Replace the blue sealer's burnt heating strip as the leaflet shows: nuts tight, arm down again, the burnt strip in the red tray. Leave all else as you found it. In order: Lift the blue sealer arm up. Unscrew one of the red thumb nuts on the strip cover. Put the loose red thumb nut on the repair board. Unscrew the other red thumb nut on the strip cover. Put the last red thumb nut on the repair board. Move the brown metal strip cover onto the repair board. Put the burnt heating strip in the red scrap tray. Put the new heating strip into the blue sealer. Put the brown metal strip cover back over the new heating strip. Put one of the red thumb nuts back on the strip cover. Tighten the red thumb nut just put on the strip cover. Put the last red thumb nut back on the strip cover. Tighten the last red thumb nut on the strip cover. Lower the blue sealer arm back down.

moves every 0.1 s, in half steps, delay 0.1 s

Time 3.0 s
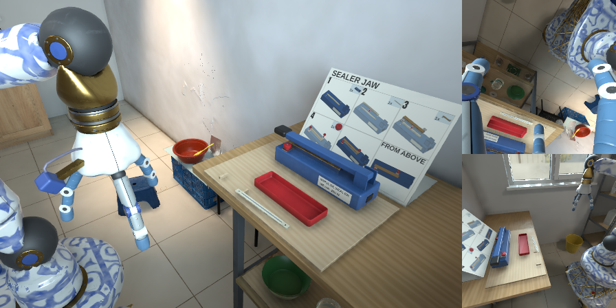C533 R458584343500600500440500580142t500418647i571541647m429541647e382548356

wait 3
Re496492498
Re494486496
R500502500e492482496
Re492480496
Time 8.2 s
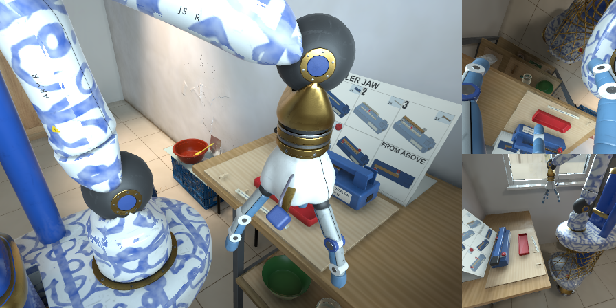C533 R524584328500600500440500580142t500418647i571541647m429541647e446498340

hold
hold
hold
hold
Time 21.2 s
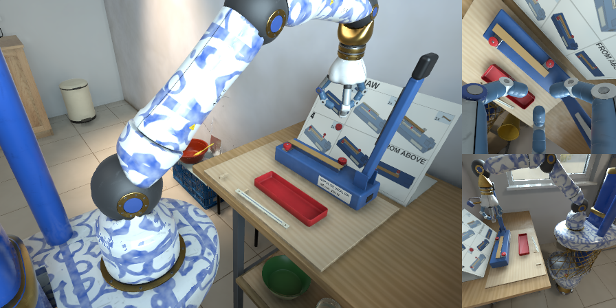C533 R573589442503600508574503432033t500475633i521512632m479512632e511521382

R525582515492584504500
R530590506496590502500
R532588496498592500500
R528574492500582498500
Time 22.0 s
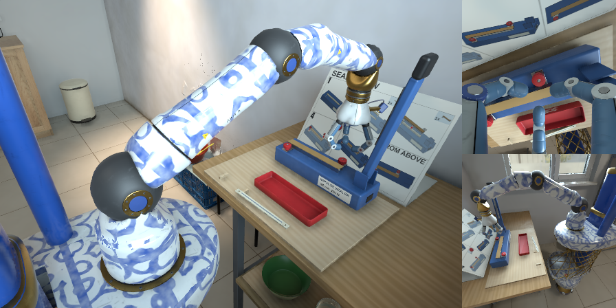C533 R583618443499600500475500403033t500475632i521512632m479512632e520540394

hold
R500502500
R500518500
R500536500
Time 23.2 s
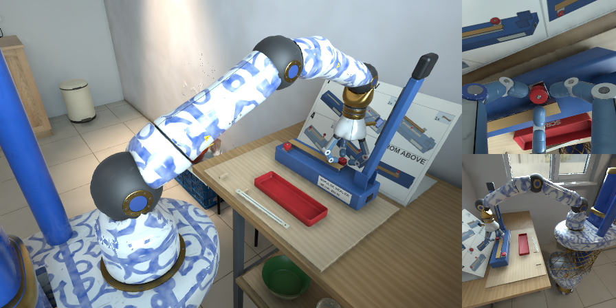C533 R583629443500600500475500403033t500475632i521512632m479512632e522543395

hold
Ri496498500m504498500
Rt500503500i496498500m504497500
Rt500503500i496498500m504497500
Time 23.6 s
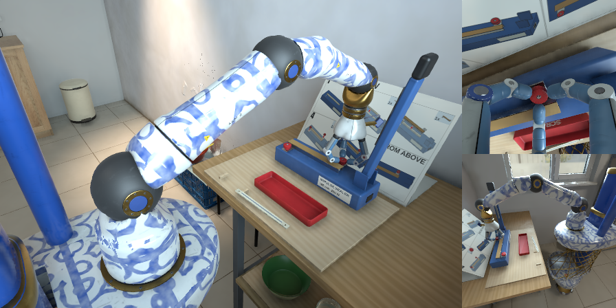C533 R583629443500600500475500403023t500481632i518510632m483510633e521543395

Rt500498500i499500500m501500500
R500500500t500501498i497498497m504498497
hold
Rt500503499i496497498m505497497
Ri496498499
R500500500500474500500
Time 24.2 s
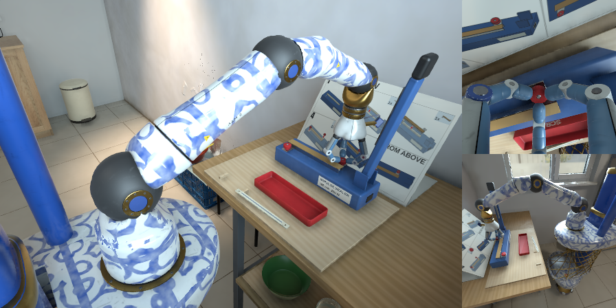C533 R583629443500600500475500403019t500482632i515509631m485509632e521543395

R500502500500426500500
R500502500500394500500e515506481
R500502500500384500500i497497498
R500502500500382500500m505499498
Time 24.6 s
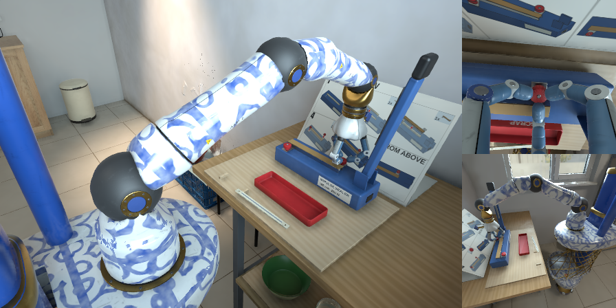C533 R583629443500600500531500405019t500482632i514509632m485508632e523543393

R500502502500382500500
R500502502500382502500
R500502500500380502500
R500502500502382500500i497496498
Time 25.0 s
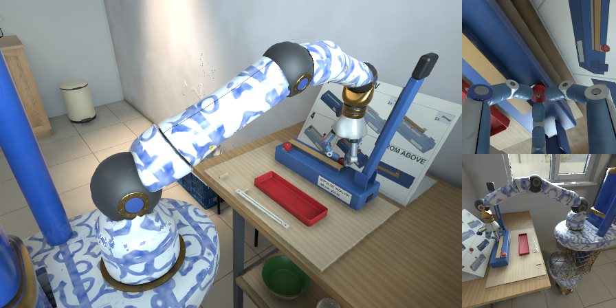C533 R583628443500600499594500465018t500482632i514509632m485508632e525545390

R498502500502384500500e517508479
R498502500500384500500
R500502502500382502500
R498502502500382502500t500503498i496496497m506499497
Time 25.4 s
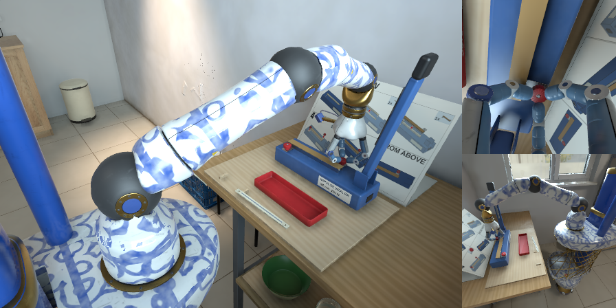C533 R583628443500600500587500550018t500482632i515509632m485508632e528546386

R498502500500382500500t500504498i495495496m507499496
R498502500500382500500i494495496m508498496
R498502500500382500500t500505497i494495495
R498502500500382502500i493494495m509497495e513518485
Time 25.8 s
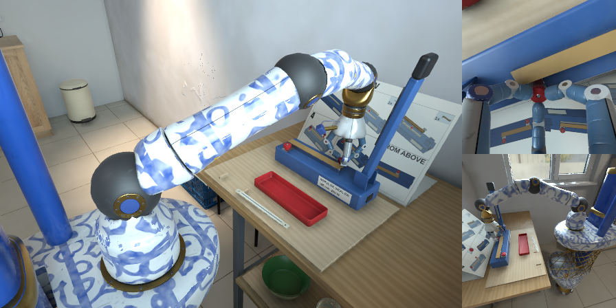C533 R583628443500600500516500599018t500482632i515509632m485508632e530548384

R500502500500382502500
R500502500500382500500t500506496i492493494m510497494
R500502500502384500500t500507496i491493493m511496493
R500502500502410500500
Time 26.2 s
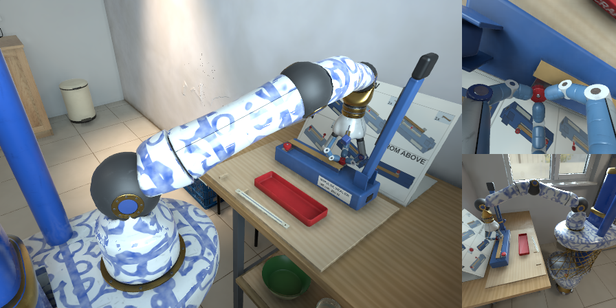C533 R583628443500600500433500574018t500482632i515509632m485508632e532551381

R500502500500458500500t500508496i489492492m512496493
Rt500509495i488492491m513495492
R500502500500498500500
R500502500500500500500
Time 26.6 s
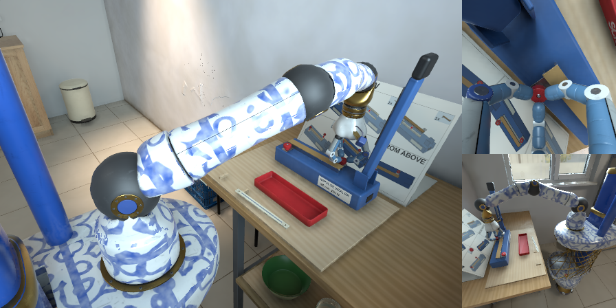C533 R583628443500600500414500551018t500482632i515509632m485508632e533552380

hold
Rt500504498i494495496m507497496
Rt500499500i499500500m500499500
Ri501500500m499500500
Rt500498500i502501500m498501500
Rt500497500i503502500m497502500
R500500500t500497500i503502500m497502500
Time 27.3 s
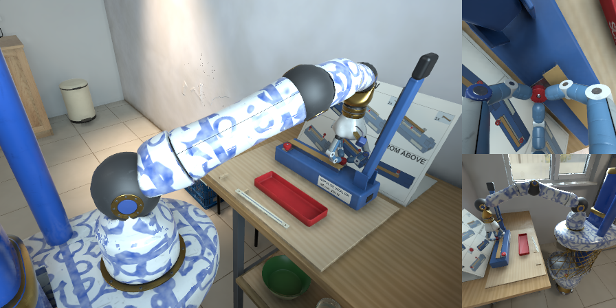C533 R583629443500600500414500551021t500481632i516509632m484509632e533552380

Rm497502500
Ri502501500
R500500500500526500500t500499501i501501501
R500498500500574500500i501500501
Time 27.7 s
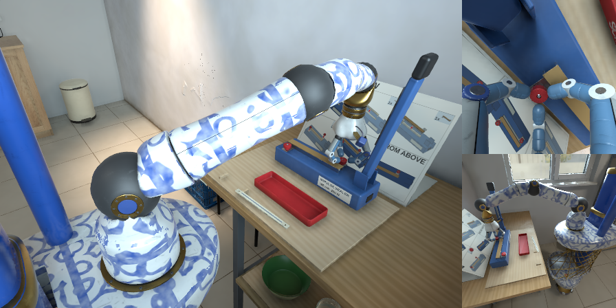C533 R583629443500600500415500553027t500478632i519511632m481511632e533552380

R500498500500606500500e494492506
R500498500500616500500
R500498500500618500500
R500498500498618500500
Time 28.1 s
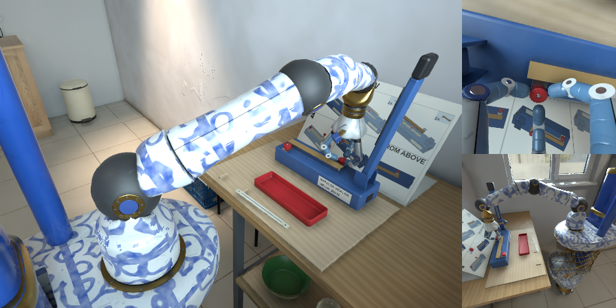C533 R583628443500600500478500597028t500477633i519511633m481511632e532550381

R500500500498616500500
R500498500500616500500e494492506
R500498498500616500500
R500500498500616500500
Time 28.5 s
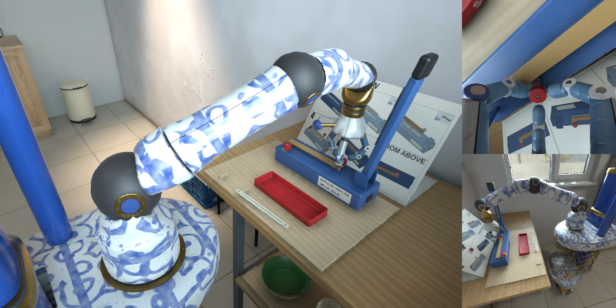C533 R583628443500600500561500579028t500477633i519511633m481511632e530548384

R500500500500616500500
R500498500500618500500
R500500500500618500500
R500500500500616500500
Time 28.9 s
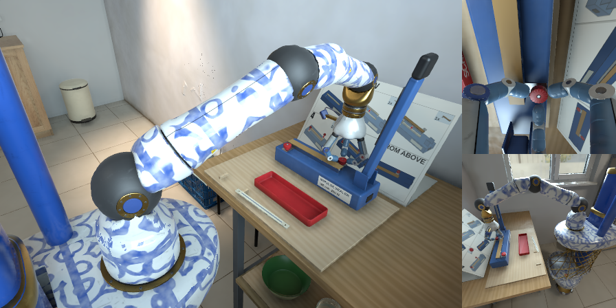C533 R583628443500600500600500502028t500477633i519511633m481511632e527545387

R500500500500616500500e493494510
R500500498498616500500
R500502498498618500500
R500500500500616498500
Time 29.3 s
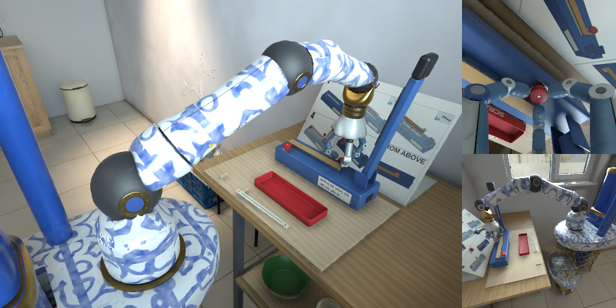C533 R583628443499600500566500425028t500477633i519511633m481511632e525544390

R500500500500616498500
R500502500500618500500
R500502500500592500500e494500508
R500500500500542500500
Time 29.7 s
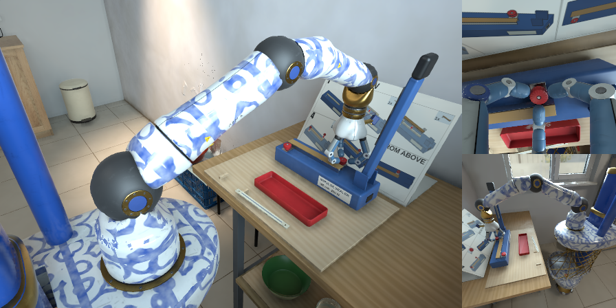C533 R583629443500600500485500401028t500477633i519511633m481511632e522543394

R500498498500510500500
hold
hold
Rt500506500i495498500m504498501
hold
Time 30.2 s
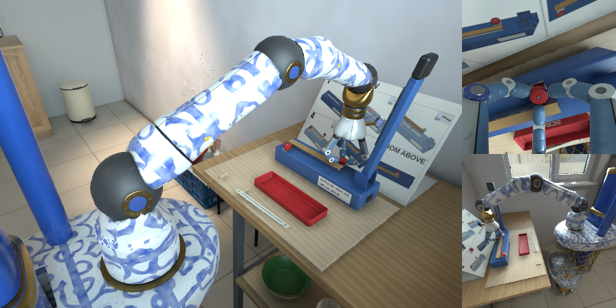C533 R583629443500600500475500403028t500477633i519511633m481511632e522543394

Ri495497500m504498500
R500500500t500501498i498498498m502499498
Rt500504496i493496495m507496495
Rt500508494i489493491m511493491
Ri490494493m510494493
Rt500505497i493496495m507496495
R500500500500474500500t500506497i492495495m508495495
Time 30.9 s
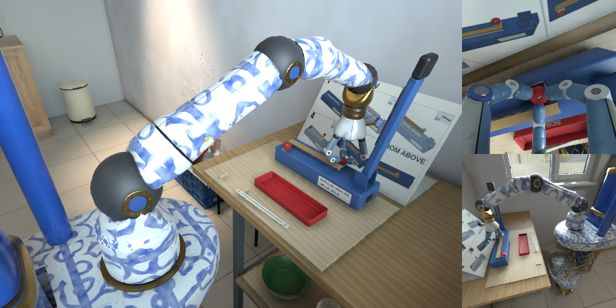C533 R583629443500600500475500403019t500482632i515509632m484509632e522543394

R500500500500428500500i491495494m509495494
R500498500500394500500
R500500500500384500500
R500500500500382500500
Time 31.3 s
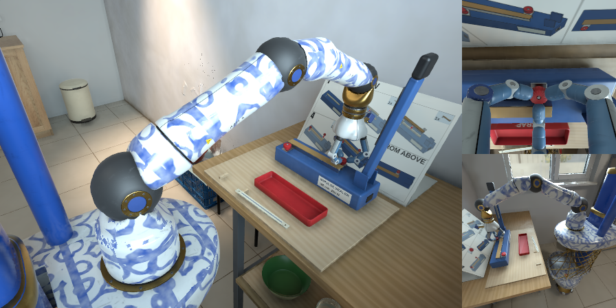C533 R583629443500600500521500402019t500482632i515509632m484509632e523543393

R500500500500382500500t500507496i491493493m510494493
R500500500502382500500t500508495i490493492m511494492e517506479
R498498500502384502500
R500498500500384502500
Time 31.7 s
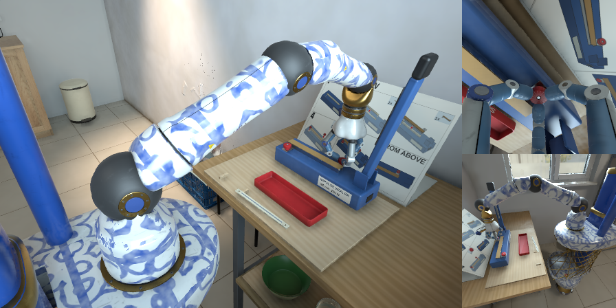C533 R583629443500600500589500455019t500482632i515509632m484509632e526544389

R500498500500382500500
R500498500502382500500
R500498500502384500500
R500498500500382500500e513512483
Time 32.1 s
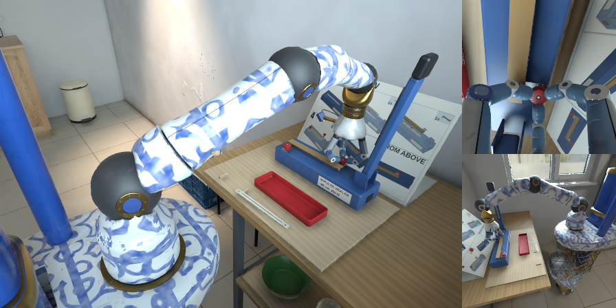C533 R583629443500600500591500540019t500482632i514509632m484508632e528546386

R500498500500382500500
R500498500500384500500
R500498500500384500500
R500498500502382500500
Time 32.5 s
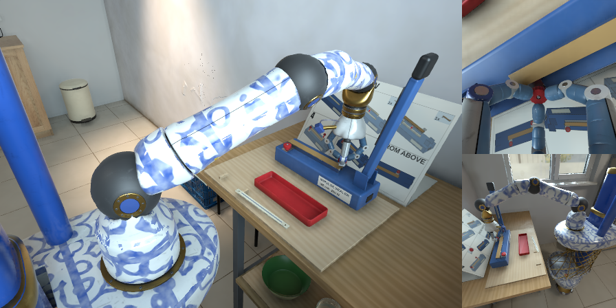C533 R583629443500600500527500596019t500482632i515509632m484508632e531548383

R500498500502382500500
R500498500500384500500e511516489
R500498502500382500500i490492492m512494492
R502498502500408500500
